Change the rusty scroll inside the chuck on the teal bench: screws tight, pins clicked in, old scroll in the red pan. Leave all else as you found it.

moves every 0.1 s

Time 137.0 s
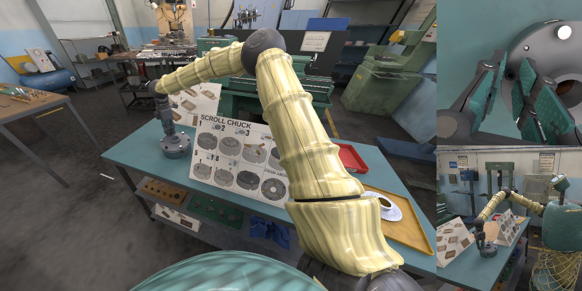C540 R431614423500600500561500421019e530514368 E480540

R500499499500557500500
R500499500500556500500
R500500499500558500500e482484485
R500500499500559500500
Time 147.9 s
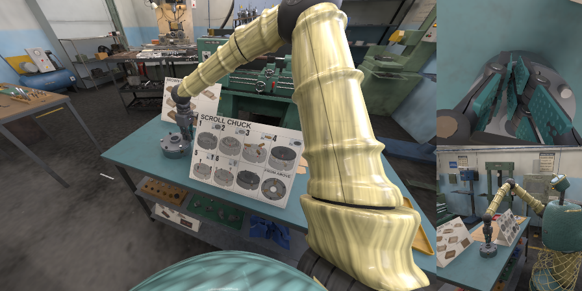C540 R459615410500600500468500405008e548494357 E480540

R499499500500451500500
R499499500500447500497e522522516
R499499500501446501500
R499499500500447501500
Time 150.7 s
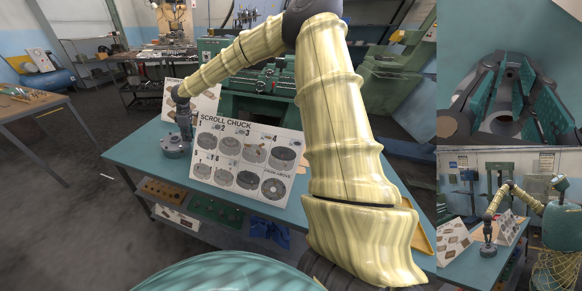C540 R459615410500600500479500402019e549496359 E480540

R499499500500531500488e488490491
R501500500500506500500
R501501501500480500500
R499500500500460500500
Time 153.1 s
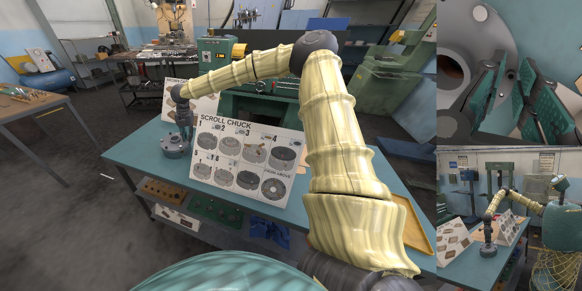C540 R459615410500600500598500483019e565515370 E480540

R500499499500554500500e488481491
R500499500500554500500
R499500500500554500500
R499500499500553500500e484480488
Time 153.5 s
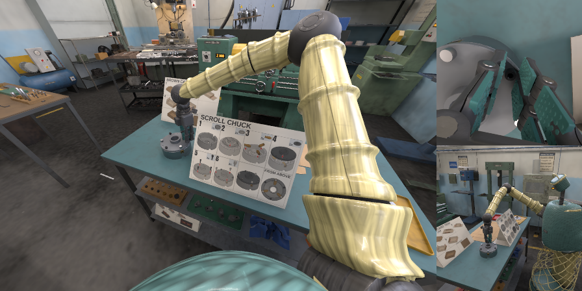C540 R459615410500600500555500417019e558506365 E480540

R500499500500553500500
R501499500500553500500
R500499500500552500500e480480486
R499499499500545500500
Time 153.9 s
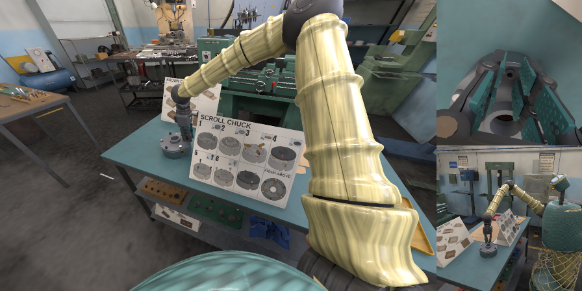C540 R459615410500600501480501402019e551497359 E480540

R500500500500534500500
R500500500500519500500
R500500500500507500500
hold
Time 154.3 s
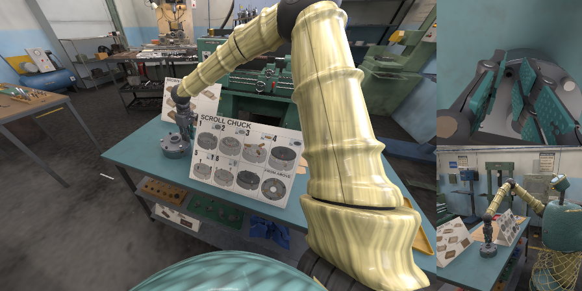C540 R459615410500600501449500414019e546493356 E480540

hold
R499499499500486500488
R499499499500471500500
R500500500500459500500e520518514
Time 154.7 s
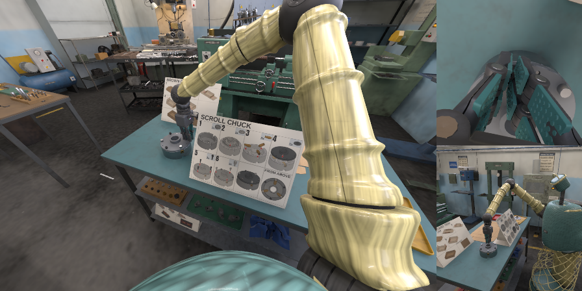C540 R459615410500600501467501405006e549495358 E480540

R499500500500451500500
R499500500500447500500e522524516
R499500500500446501500
R499500500500446501500
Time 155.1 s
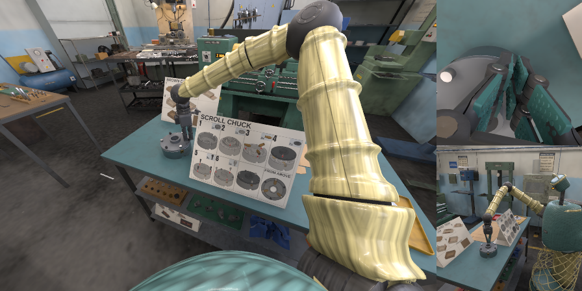C540 R460614410500600500542500409006e557504364 E480540

R499500500500446501500e517522513
R498500500500446500500
R498500500500446500500e514523511
R498500500500446501500
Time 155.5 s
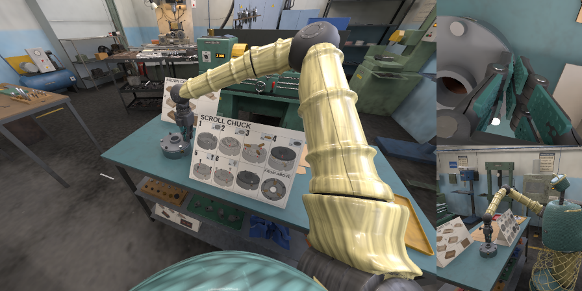C540 R459614410501600501594499466006e563513369 E480540

R499500500500446501500
R499500500500447501500e511519509
R499500500500447500500
R499500500500455500500e507517507
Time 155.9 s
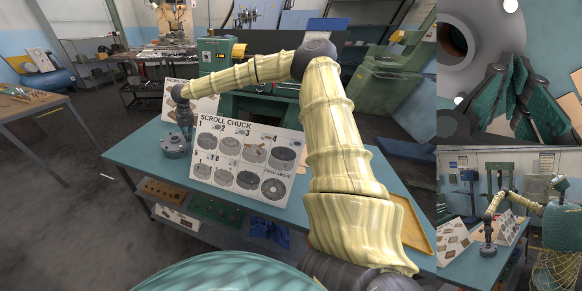C540 R460615410501600500590499543005e568521372 E480540

R498500500500467501513
R498500500500494501500
R499501500500520500500
R500500500500539500500e495489496
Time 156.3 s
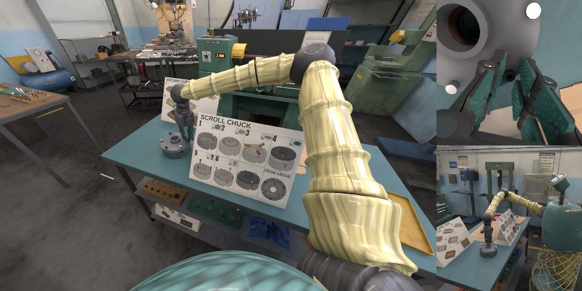C540 R459615410500600500584500554019e568522373 E480540

R500499500500549500500
R500499500500553501500
R499500499500553500500e491483492
R500499499500553500500
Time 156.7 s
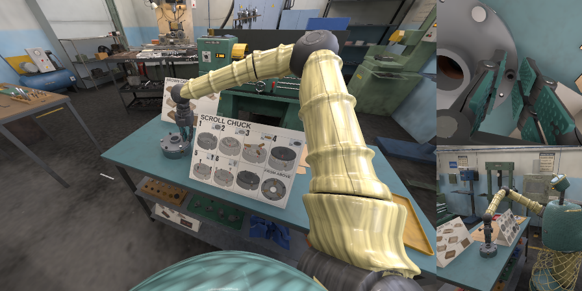C540 R459615410500600501600500491019e565515370 E480540

R500499500500553500500
R500499500500553500500e487481490
R499499499500553500500
R500500499500553500500
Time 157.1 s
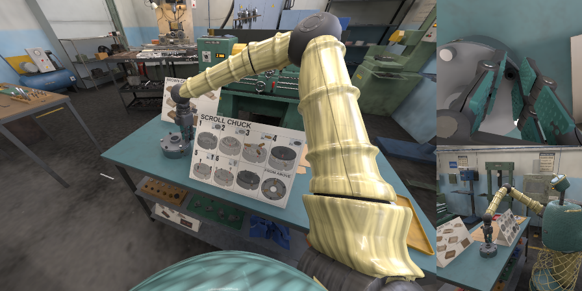C540 R459614410500600501563500423019e559506366 E480540

R500499500500553500500e484480488
R500499500500553500500
R500500500499551500500
R500500500500545500500e482483488
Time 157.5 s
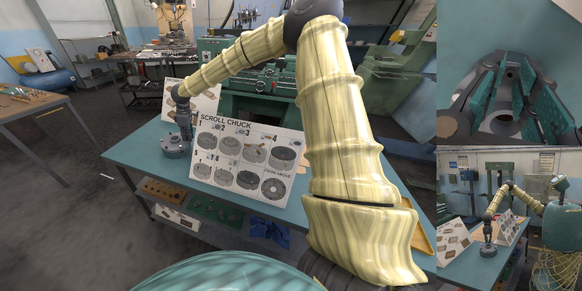C540 R459614410500600500480500402019e551497360 E480540

R499499499500532500488
R500499500500506500500
R501500500500480500500
R499500500500461500500
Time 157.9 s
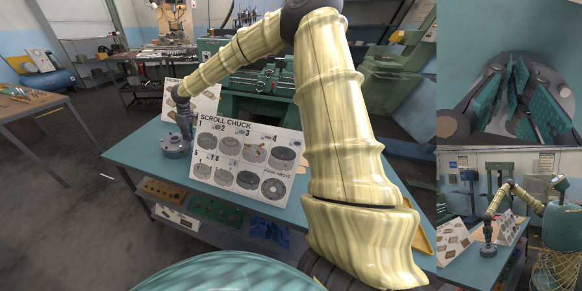C540 R459614410500600500467500406008e550496359 E480540

R499500500500450500500e520521515
R499500500500446500497
R499500500500446501500e520524515
R499500500500446501500
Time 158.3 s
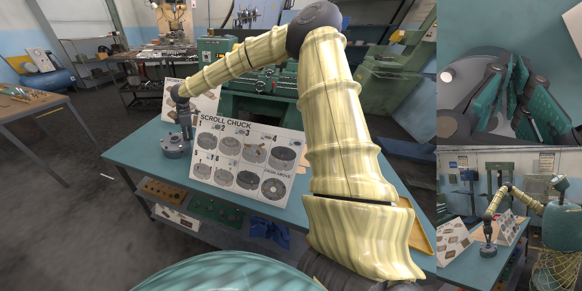C540 R460614410501600500541500409007e558505364 E480540

R499500500500445501500e518523513
R498500500500446501500
R498500500500446501500e514522511
R498500500500446501500
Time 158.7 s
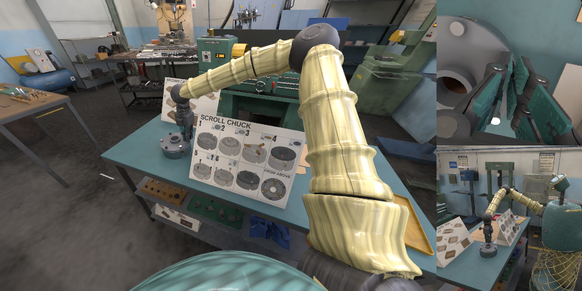C540 R459615410501600500594500466007e564514369 E480540

R499500500500446501500e512521509
R499500500500446501500
R499500500500448501500e510518507
R498500500500455501500
